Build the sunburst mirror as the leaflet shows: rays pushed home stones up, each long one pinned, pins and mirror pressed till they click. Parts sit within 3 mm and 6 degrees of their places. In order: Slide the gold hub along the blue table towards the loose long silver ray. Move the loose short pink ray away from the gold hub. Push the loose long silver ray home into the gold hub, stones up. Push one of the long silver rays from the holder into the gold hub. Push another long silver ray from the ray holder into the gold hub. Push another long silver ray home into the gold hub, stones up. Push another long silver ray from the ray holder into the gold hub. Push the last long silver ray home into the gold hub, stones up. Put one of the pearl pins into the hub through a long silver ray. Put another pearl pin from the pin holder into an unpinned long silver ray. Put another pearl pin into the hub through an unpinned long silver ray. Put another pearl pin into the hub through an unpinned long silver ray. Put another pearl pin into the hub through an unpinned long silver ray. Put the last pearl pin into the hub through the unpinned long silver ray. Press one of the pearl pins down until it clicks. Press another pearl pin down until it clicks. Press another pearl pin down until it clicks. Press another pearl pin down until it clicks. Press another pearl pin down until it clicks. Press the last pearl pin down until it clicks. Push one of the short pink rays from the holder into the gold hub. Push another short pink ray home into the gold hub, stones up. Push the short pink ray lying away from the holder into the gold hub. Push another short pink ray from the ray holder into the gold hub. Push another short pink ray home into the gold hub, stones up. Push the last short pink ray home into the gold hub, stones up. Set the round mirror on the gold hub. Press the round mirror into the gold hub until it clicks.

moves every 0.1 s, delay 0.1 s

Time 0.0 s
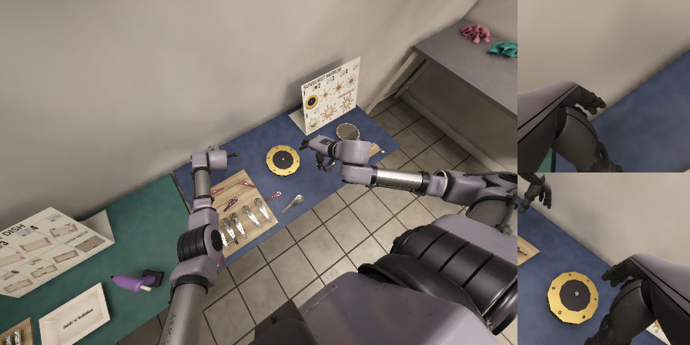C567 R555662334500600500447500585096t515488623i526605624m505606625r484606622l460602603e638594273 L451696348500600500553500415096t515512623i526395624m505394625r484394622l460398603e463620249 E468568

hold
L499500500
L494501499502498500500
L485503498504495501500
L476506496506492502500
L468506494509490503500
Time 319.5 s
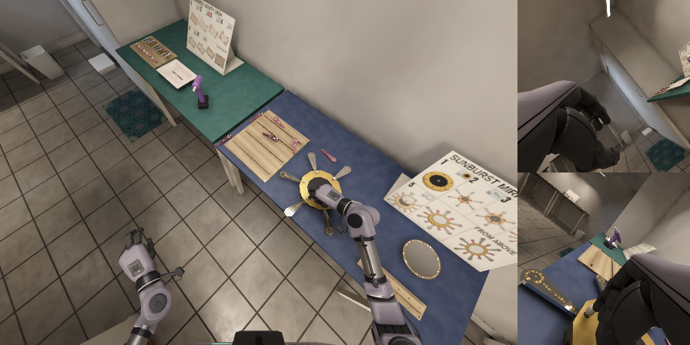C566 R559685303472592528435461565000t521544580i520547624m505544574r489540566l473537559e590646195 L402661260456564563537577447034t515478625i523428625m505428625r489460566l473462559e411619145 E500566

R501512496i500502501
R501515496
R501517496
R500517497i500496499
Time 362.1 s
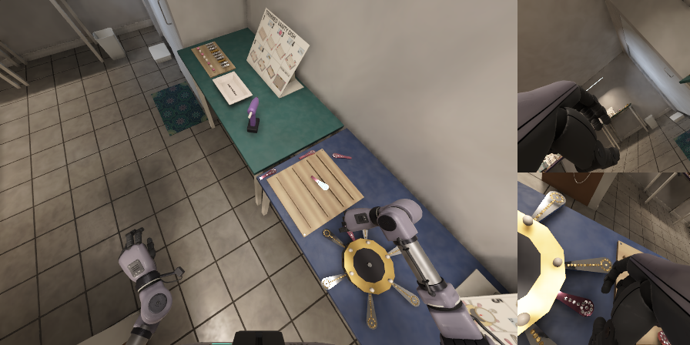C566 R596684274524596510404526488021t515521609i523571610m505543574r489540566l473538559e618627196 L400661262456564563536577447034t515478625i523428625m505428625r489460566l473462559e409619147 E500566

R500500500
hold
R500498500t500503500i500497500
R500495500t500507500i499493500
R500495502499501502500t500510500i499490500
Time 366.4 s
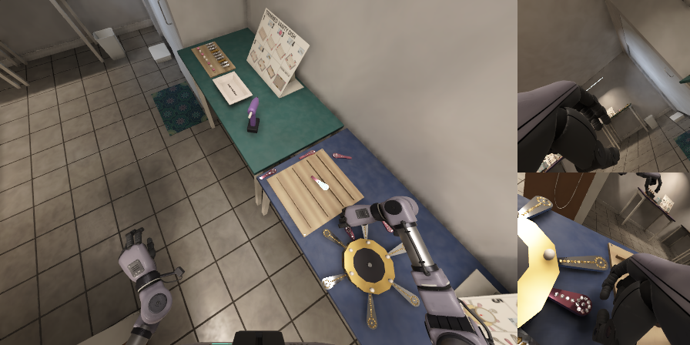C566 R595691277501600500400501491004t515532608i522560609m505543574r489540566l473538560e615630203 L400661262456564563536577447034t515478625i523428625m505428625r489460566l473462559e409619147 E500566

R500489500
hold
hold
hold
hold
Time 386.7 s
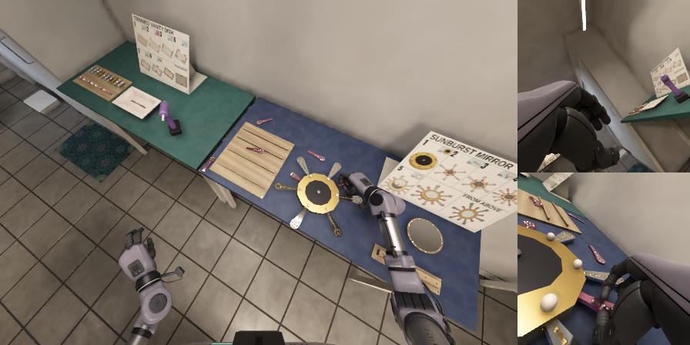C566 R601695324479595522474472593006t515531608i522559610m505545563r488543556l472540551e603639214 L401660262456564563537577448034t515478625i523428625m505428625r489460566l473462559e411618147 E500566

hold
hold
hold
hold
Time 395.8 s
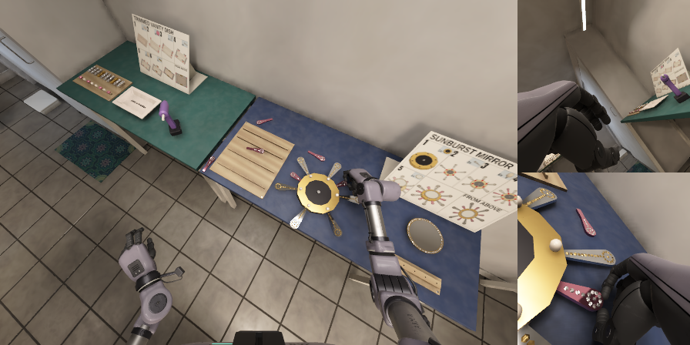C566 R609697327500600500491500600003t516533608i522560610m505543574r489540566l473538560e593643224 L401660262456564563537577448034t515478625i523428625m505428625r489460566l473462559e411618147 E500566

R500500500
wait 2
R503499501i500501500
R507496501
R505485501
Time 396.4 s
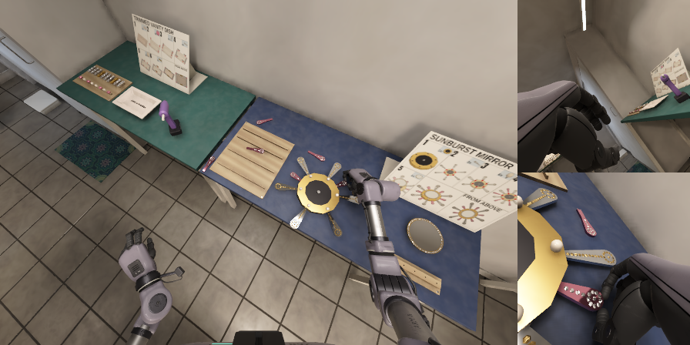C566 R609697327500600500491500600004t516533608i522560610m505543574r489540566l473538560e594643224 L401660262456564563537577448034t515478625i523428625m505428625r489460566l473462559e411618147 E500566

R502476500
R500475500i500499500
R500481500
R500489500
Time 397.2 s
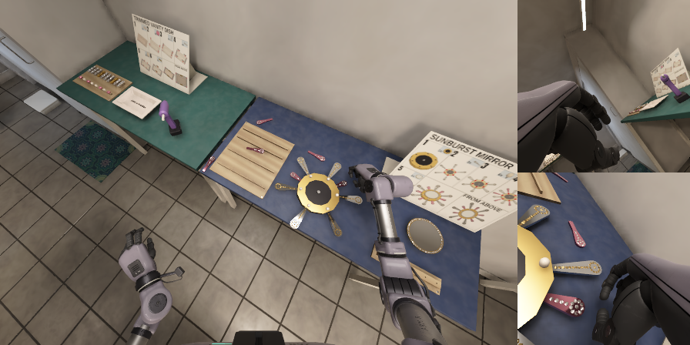C566 R611686327500600500491500600004t516533608i522560610m505543574r489540566l473538560e598641223 L401660262456564563537577448034t515478625i523428625m505428625r489460566l473462559e411618147 E500566

R499487502500501500500t500495500i501505500
R496487507500505500500t500491500i501508500
R491492513500511500500t500490500i501510500
R483498523500520500500t500491502i501508500
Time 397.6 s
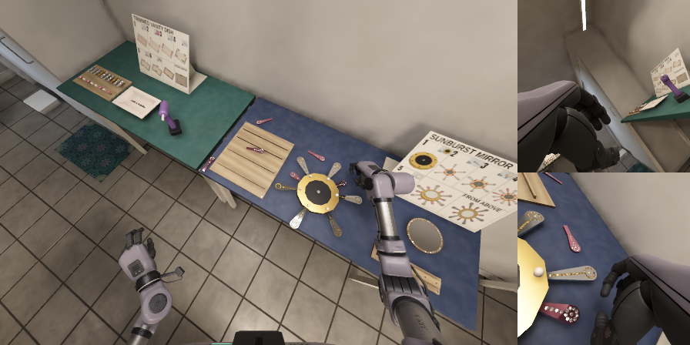C566 R609682329500600500497500600013t516526608i523566610m505543574r489540566l473538560e598640225 L401660262456564563537577448034t515478625i523428625m505428625r489460566l473462559e411618147 E500566

R477502531500527499500t500495500
R472502537500531499500i500502500
R470502539500533499500
R471502538500532499500
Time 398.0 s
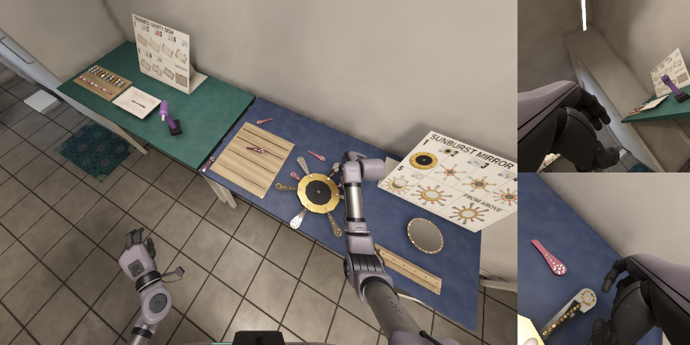C566 R599682343499600500537500593023t516520608i523573610m505543574r489540566l473538560e578644238 L401660262455564562537577448034t515478625i523428625m505428625r489460566l473462559e411618147 E500566

R474502534500528499500
R480502526500522499500
R488501516500513499500
R495501506500506499500
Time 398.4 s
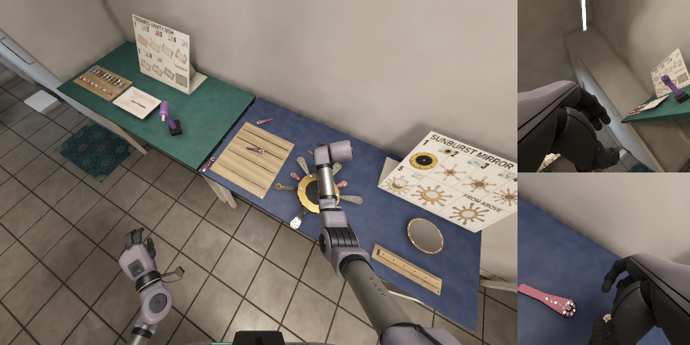C566 R589683356500600500569500573023t516520608i523573610m505543574r489540566l473538560e560638256 L401660262455564563537577448034t515478625i523428625m505428625r489460566l473462559e411618147 E500566

R498500501
R500500500
hold
R500501501
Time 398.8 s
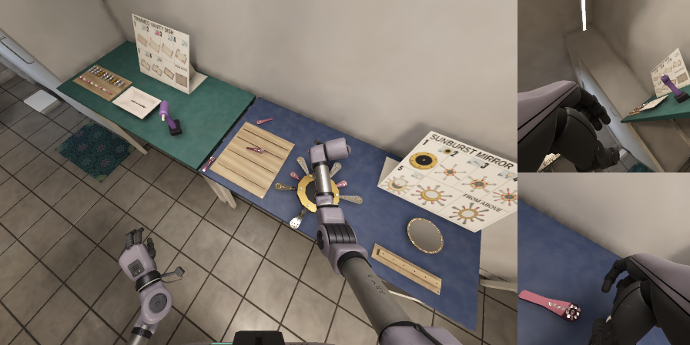C566 R588683357501600500571500571023t516520608i523573610m505543574r489540566l473538560e558636258 L401660262456564563537577448034t515478625i523428625m505428625r489460566l473462559e411618147 E500566

R499505501
R497510503
R494518506
R493523508
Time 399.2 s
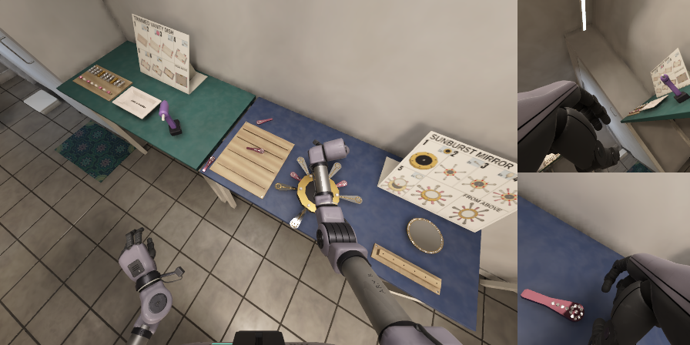C566 R588686358501600500571500571023t516520608i523573610m505543574r489540566l473538560e558635259 L401660262456564563537577448034t515478625i523428625m505428625r489460566l473462559e411618147 E500566

R494523506
R496518503501500501500
R498515501
R500512500
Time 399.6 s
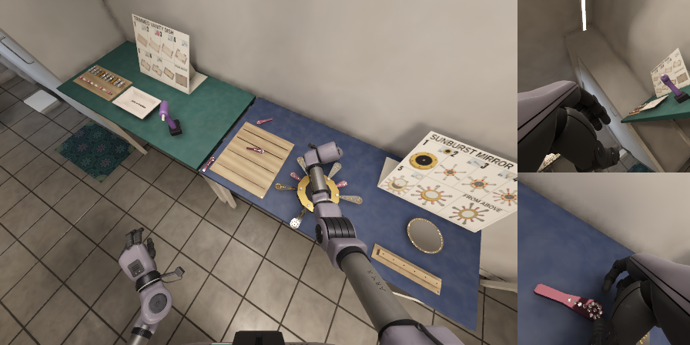C566 R585695360500600500571500571023t516520608i523573610m505543574r489540566l473538560e557633263 L401660262456564563537577448034t515478625i523428625m505428625r489460566l473462559e411618147 E500566

R500506500
hold
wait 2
R500501500
R500502500
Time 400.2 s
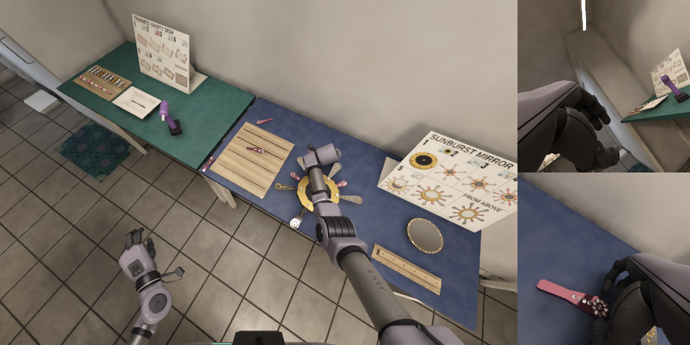C566 R585698360500600500571500571023t516520608i523573610m505543574r489540566l473538560e557632263 L401660262456564563537577448034t515478625i523428625m505428625r489460566l473462559e411618147 E500566

R500503500500500499500
R500503500
R500503500
R500500500
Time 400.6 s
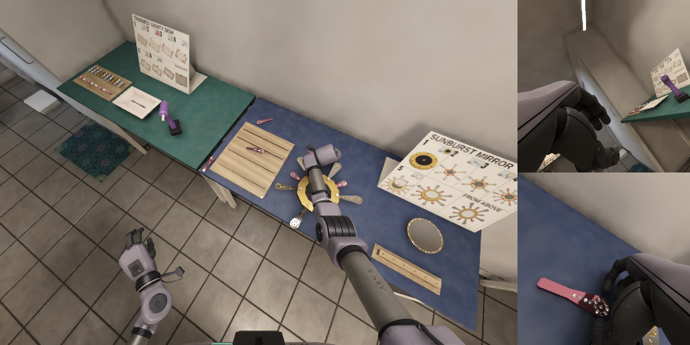C566 R585699360501600500571499571023t516520608i523572609m505543574r489540566l473538560e557632263 L401660262456564563537577448034t515478625i523428625m505428625r489460566l473462559e411618147 E500566

hold
Ri500501500
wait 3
Rt500504500i500497500
Rt500506500i500495500
R500501500t500505500
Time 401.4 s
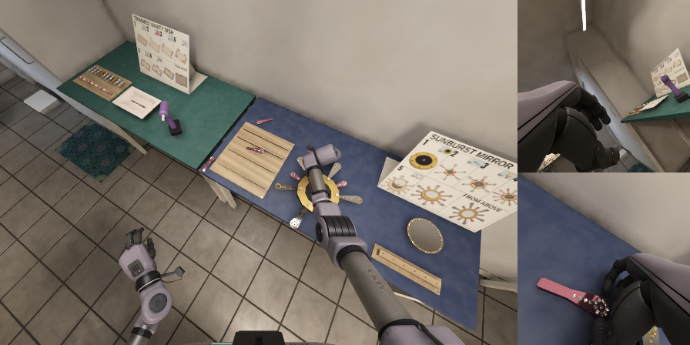C566 R585699360501600500571499571021t516522608i523571609m505543574r489540566l473538560e557632263 L401660262456564563537577448034t515478625i523428625m505428625r489460566l473462559e411618147 E500566

Ri500495500
R500501500i500496500
R500502500i500496500
Rt500502500i500496500
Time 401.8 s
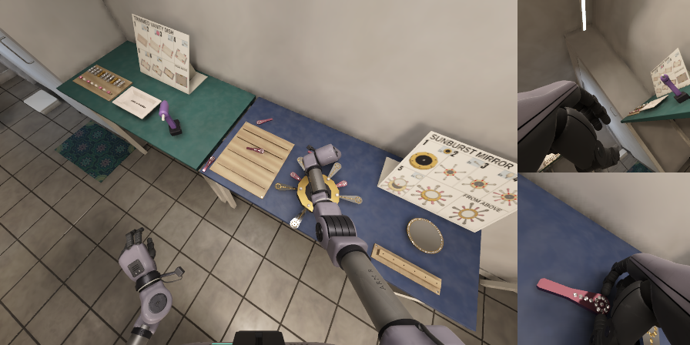C566 R585699360501600500571499571014t516525608i523566609m505543574r489540566l473538560e557632264 L401660262456564563537577448034t515478625i523428625m505428625r489460566l473462559e411618147 E500566

Rt500501500i500498500
R500501499t501508497i499492496m500500497r500500498l500500498
Rt502515495i499487493r500500497
R500501499t502517494i499485492m500500497r500500497l500500497
Rt502514495i499487494m500500497r500500497
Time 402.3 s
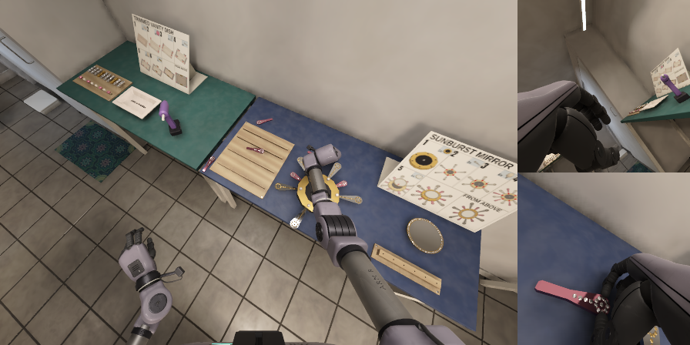C566 R585699360500600500571499571012t515526608i522563609m505544572r489540564l473538558e557632264 L401660262456564563537577448034t515478625i523428625m505428625r489460566l473462559e411618147 E500566

Rt502515495m500500497r500500497l500500498
Rt503516494i499485493m500500497r500500497l500500498
Rt503518493i499483491m500500497r500500497l500500498
R500496500m500500497r500501497l500500498
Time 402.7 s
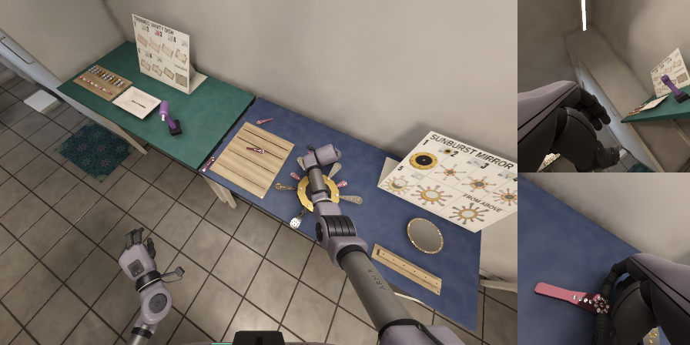C566 R585699360500600500571499571012t515527608i522563609m505544568r489540560l473538555e557632264 L401660262456564563537577448034t515478625i523428625m505428625r489460566l473462559e411618147 E500566

R500489499m500500497r500501497l500501498
R500481500t504518492m500500497l500501498
R500475500t504516493i499486492r500501498l500501498
R500471500t504511495i499490495m500501498l500501498
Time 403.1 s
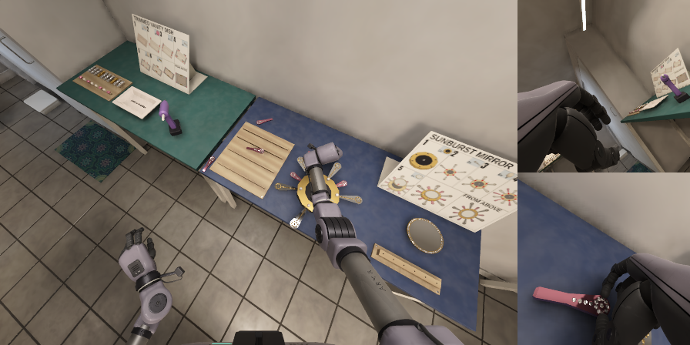C566 R585694360501600500571499571011t513527609i522563609m505544565r488541557l473538553e557633262 L401660262456564563537577448034t515478625i523428625m505428625r489460566l473462559e411618147 E500566

R500471499t504508497i500493497r500501499
R502479492t503509496i499492496m500501499r500501500l500501499
R506489480499501500500t502508497i499493497
R510498464499502500500t502509496i499492496l500501500
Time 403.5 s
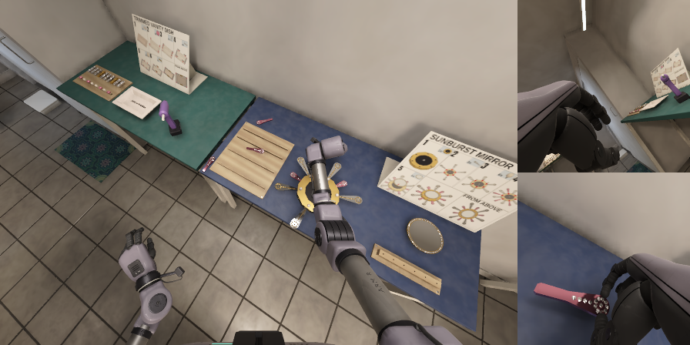C566 R586683359501600501571499571012t515526609i522563609m505545563r488542556l472539551e556635260 L401660262456564563537577448034t515478625i523428625m505428625r489460566l473462559e411618147 E500566

R514503449500502500500t502510496i499491496
R516504442500503500500t502512495i499489495
R517504440499503501500t503514494i499488493
R517504439499503501500t503516493i499486492
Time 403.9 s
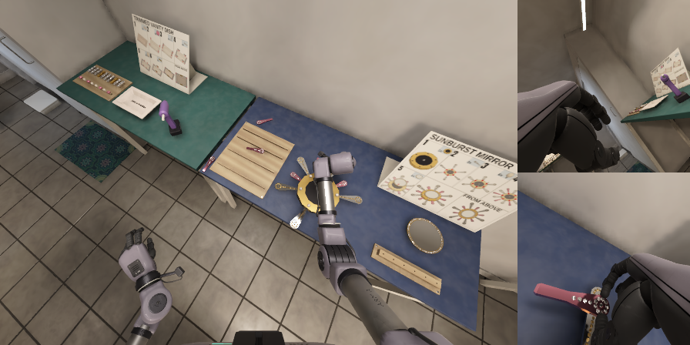C566 R591683338501600501573499568012t515527609i522563610m505545562r488543556l472540551e560646241 L401660262456564562537577448034t515478625i523428625m505428625r489460566l473462559e411618147 E500566

R517504440499503500500t504518492i499485491
R518504438499503500500i499484491
R518504440500503500500
R517504440500503500500
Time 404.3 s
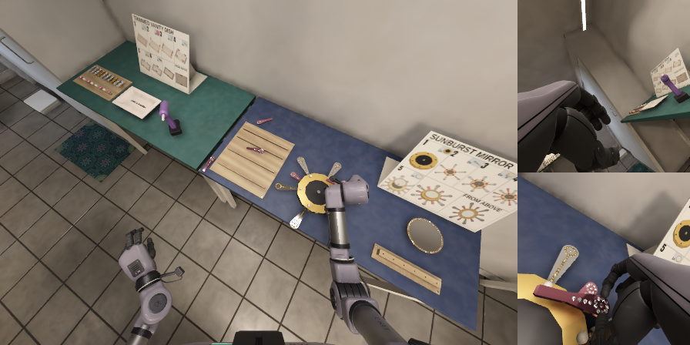C566 R599684312500600500576500565012t514527609i522563609m505545562r488543556l472540551e569652216 L401660262456564562537577447034t515478625i523428625m505428625r489460566l473462559e411618147 E500566

R516504443499503500500
R513503454
R509502468
R505501483500501501500
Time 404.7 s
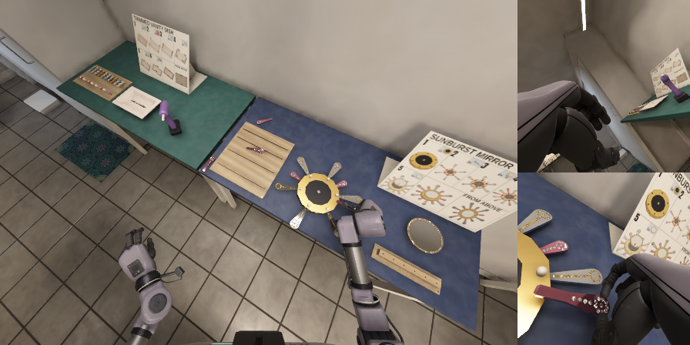C566 R606686287500600500579500562012t514527609i522563609m505545562r488543556l472540551e582648190 L401660262456564563537577447034t515478625i523428625m505428625r489460566l473462559e411618147 E500566

R502500494
hold
hold
R500505501499503500500
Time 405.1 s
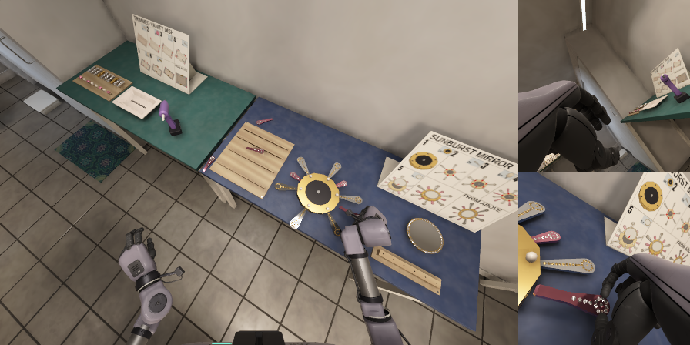C566 R607686282499600500579500561012t514527609i522563609m505545562r488543556l472540551e585645185 L401660262456564563537577448034t515478625i523428625m505428625r489460566l473462559e411618147 E500566

R499511500499506500500
R498516500499508501500
R498519500499509501500
R499517500499506501500
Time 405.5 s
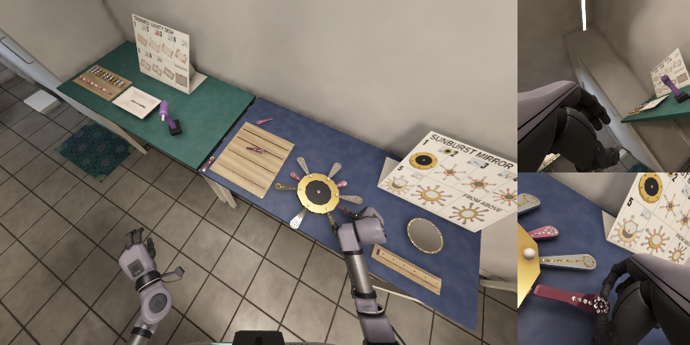C566 R607690282499600499584502555012t514527609i522563609m505545562r488543556l472540551e581647187 L401660262455564563537577448034t515478625i523428625m505428625r489460566l473462559e411618147 E500566

R499513501
R500507500
hold
hold
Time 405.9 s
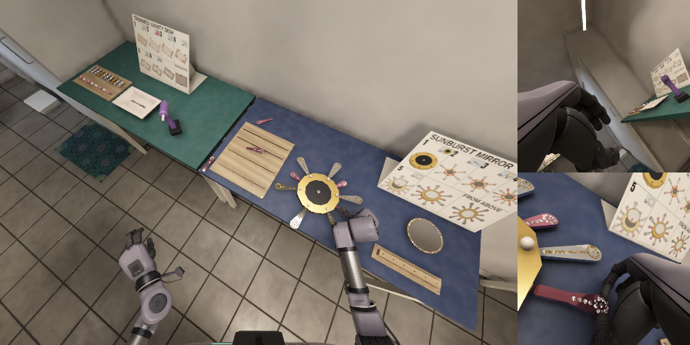C566 R606696283498600498586503550012t514527609i522563609m505545562r488543556l472540551e578648189 L401660262455564563537577448034t515478625i523428625m505428625r489460566l473462559e411618147 E500566

R499500500
R498500501501500500500
R498500502
R498500502
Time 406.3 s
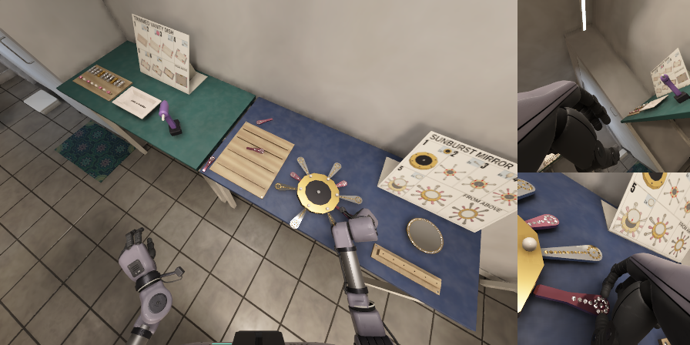C566 R606696283498600499586503550012t514527609i522563609m505545562r488543556l472540551e578649189 L401660262456564563537577448034t515478625i523428625m505428625r489460566l473462559e411618147 E500566

R498500502
R497500502t505519491
R497500503
R496500504
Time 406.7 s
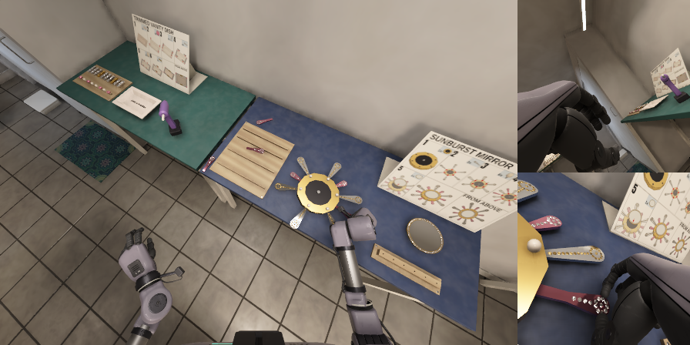C566 R605696284498600499586503551012t515527609i522563609m505545562r488543556l472540551e576649190 L401660262456564563537577448034t515478625i523428625m505428625r489460566l473462559e411618147 E500566

R496499504
R496499503
R496500503
R496501504500501500500
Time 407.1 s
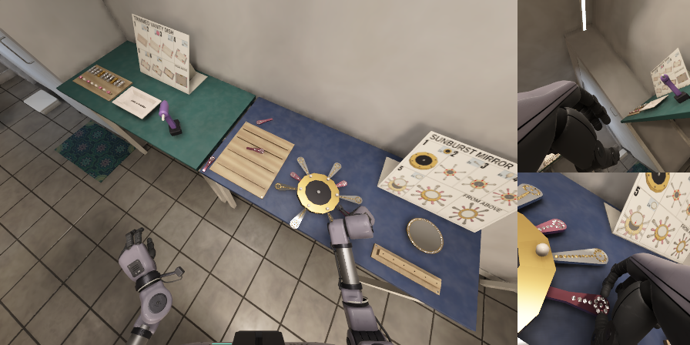C566 R603696285498600499586503551012t515527608i522563609m505545562r488543556l472540551e574650191 L401660262456564563537577448034t515478625i523428625m505428625r489460566l473462559e411618147 E500566

R496500504
R496500504
R497500503
R496500503
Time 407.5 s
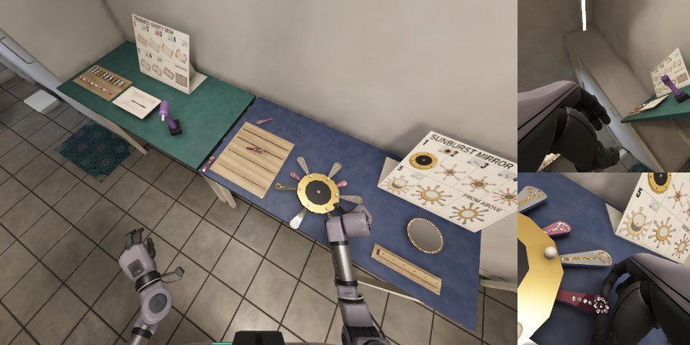C566 R601696287498600499587502550012t514527608i522563609m505545562r488543556l472540551e571651193 L401660262455564563537577448034t515478625i523428625m505428625r489460566l473462559e411618147 E500566

R496500504
R496500504
R496499504
R496500503
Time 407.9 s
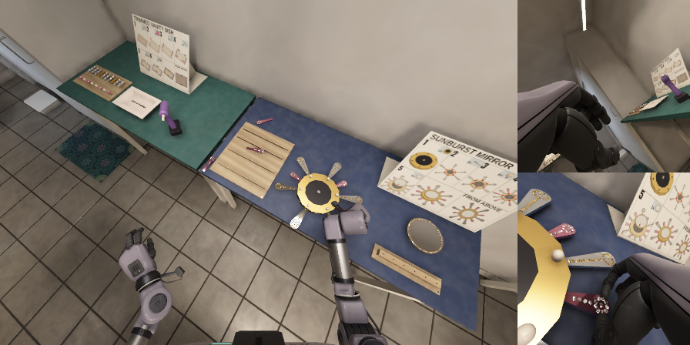C566 R599696288498600499587503550012t514527608i522563609m505545562r488543556l472540551e569651195 L401660262455564563537577448034t515478625i523428625m505428625r489460566l473462559e411618147 E500566

R497500502
R500500500
hold
hold
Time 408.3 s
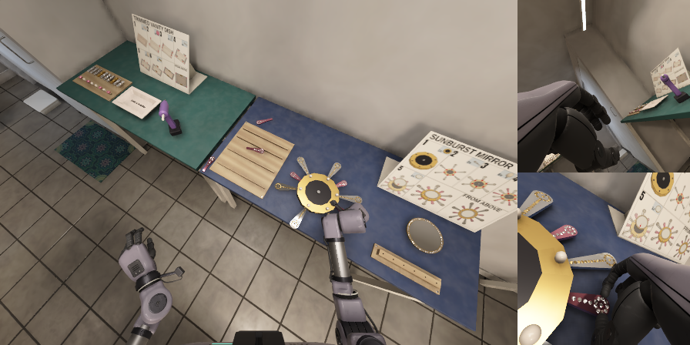C566 R599696289498600499587502550012t514527608i522563610m505545562r488543556l472540551e568652196 L401660262456564563537577448034t515478625i523428625m505428625r489460566l473462559e411618147 E500566

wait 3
Rt505517493i499485492
Rt502508497i499493497
Rt500499500i500500501
Ri500501500
Rt500499500
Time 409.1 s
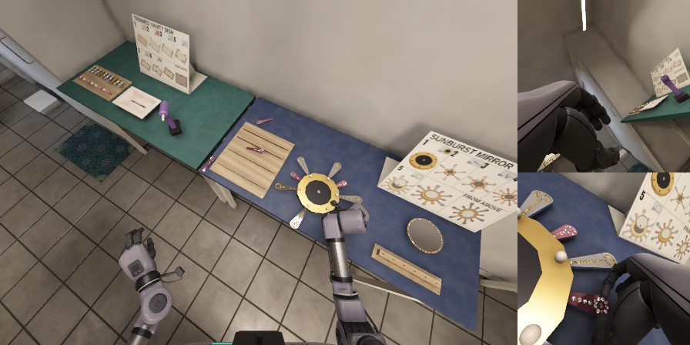C566 R599696289498600499587503550012t514527609i522563610m505545562r488543556l472540551e568652196 L401660262456564563537577448034t515478625i523428625m505428625r489460566l473462559e411618147 E500566

Rt500499500i500501499
Rt500497500i500502500
Rt500494500i500507500m500499502r500499502l500499501
Rt501496500m500499506r500499505l500499504
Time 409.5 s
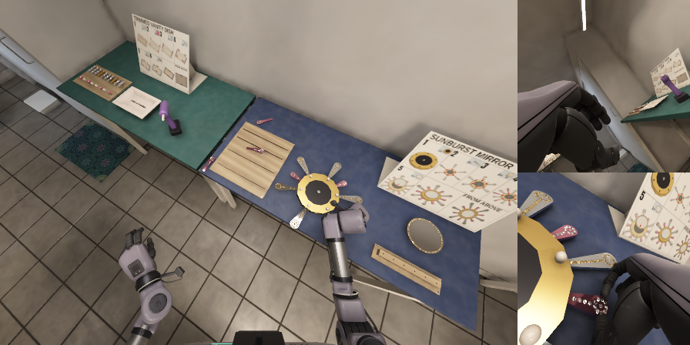C566 R599696289498600499587503550015t514525609i523565610m505545562r488543556l472540551e568652196 L401660262456564563537577448034t515478625i523428625m505428625r489460566l473462559e411618147 E500566

Rt501499500m500498507r500497506l501498505
Rm500499507r500498506l501498506
R500496500m500500506r500499505l500499504
R500491500l500500503
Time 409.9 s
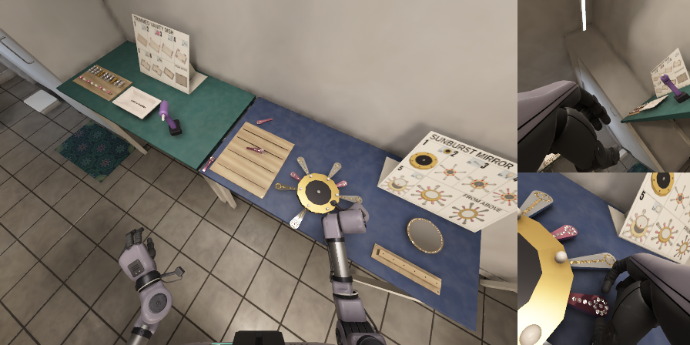C566 R599696289498600499587503550021t515521609i523571610m505543570r489540562l473538556e568652196 L401660262456564563537577448034t515478625i523428625m505428625r489460566l473462559e411618147 E500566

R500483500r500500502
R500475500
R500476500
R500482500
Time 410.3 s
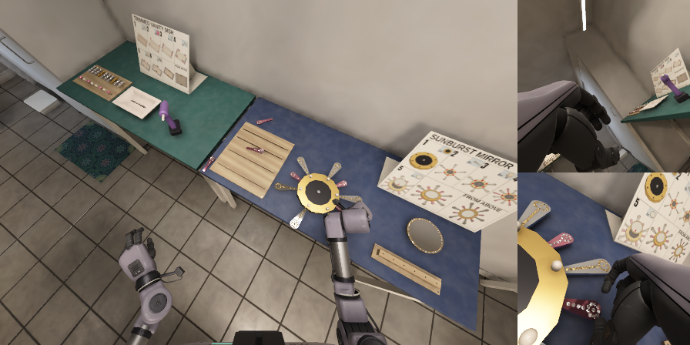C566 R599689289498600499587503550021t515522609i523571610m505543574r489540566l473538559e569651196 L401660262456564563537577448034t515478625i523428625m505428625r489460566l473462559e411618147 E500566

R500491500m500500501
hold
hold
R501496501t500499500i500501500
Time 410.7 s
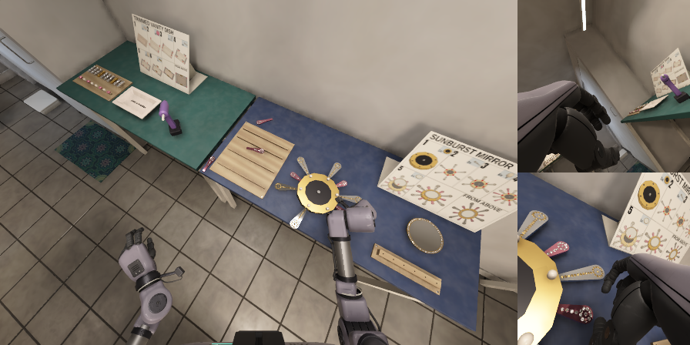C566 R599684289498600499587502550021t515522609i523571610m505543574r489540566l473538559e569651197 L401660262456564563537577448034t515478625i523428625m505428625r489460566l473462559e411618147 E500566

R501492503501498499500t500498500i500502500
R503492513503494496500
R504495524505489493500
R507496536507484490500
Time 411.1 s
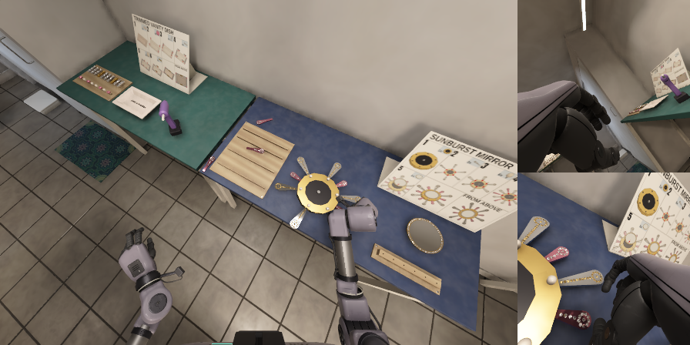C566 R599681291500600501585499553023t515520608i523573610m505543575r489540566l473538559e570652198 L401660262456564563537577448034t515478625i523428625m505428625r489460566l473462559e411618147 E500566

R509497542509481489500
R507498535509484491500
R504499522507489494500
R502500510504494497500
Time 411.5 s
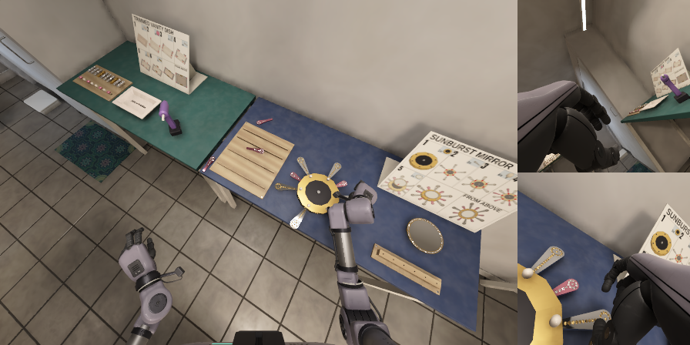C566 R603680308513598514567481571023t515520609i523573610m505543575r489540566l473538559e572652203 L401660262456564563537577448034t515478625i523428625m505428625r489460566l473462559e411618147 E500566

R501500503
hold
hold
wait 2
B502502501
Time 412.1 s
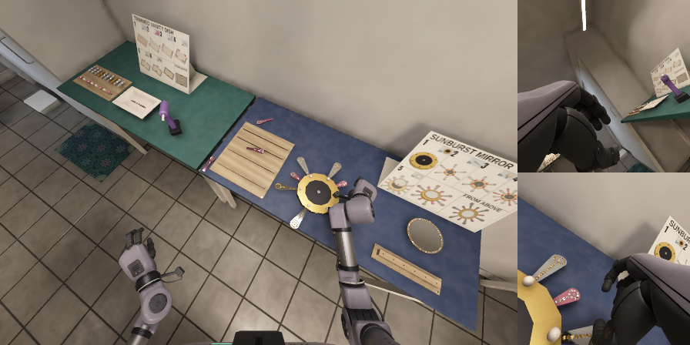C566 R604680311515597518563477574023t515520609i523573610m505543575r489540566l473538559e573651203 L401660262456564563537577448034t515478625i523428625m505428625r489460566l473462559e411618147 E500566

B507509506
B514519513
B521529519
B527537524
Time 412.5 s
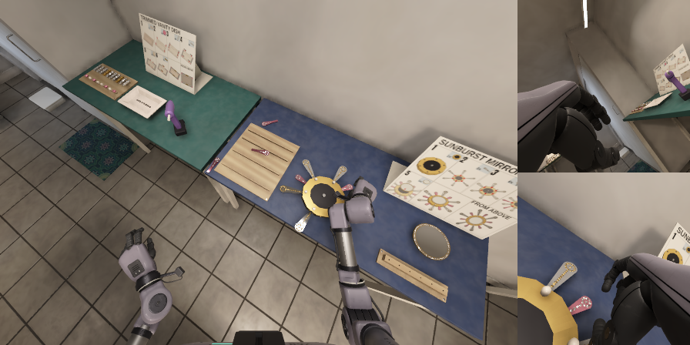C565 R596679311515597518562477575023t515520609i523573610m505543575r489540566l473538559e569650202 L395659259455564562538577448034t515478625i523428625m505428625r489460566l473462559e407617144 E500566

B532543528
B535548531
B537551532
B538552534
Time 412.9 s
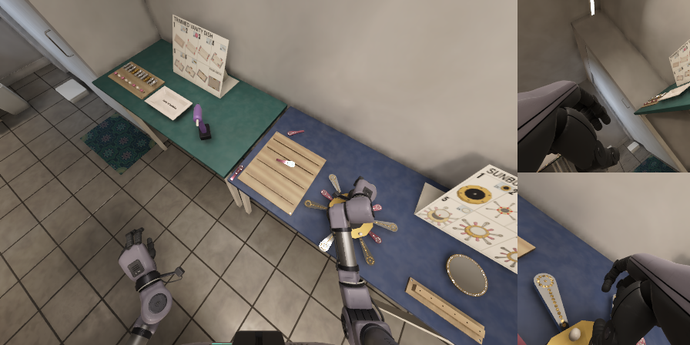C566 R598680312515597518562477575023t515520609i523573610m505543575r489540566l473538559e572652201 L397661260455564562538577448034t515478625i523428625m505428625r489460566l473462559e410619144 E500566

B535549532
B533546530
B529540526
B525533522
